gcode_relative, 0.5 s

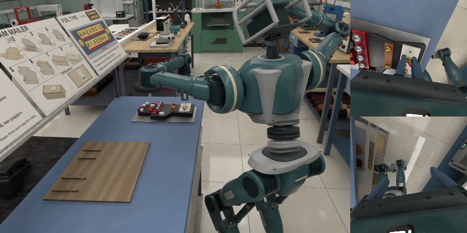R 312 -310 321, 0 0 -100, 0 -100 0, 110. L 475 149 82, -1 1 -100, -56 -83 0, 15. Base. Camera -787 800 646, 82 -38 -43, -44 -90 -5

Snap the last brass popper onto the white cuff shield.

T2 G91 G1 X4.3 Y-6.8 Z-7.9 A0.0 B0.0 C0.0 S7.1
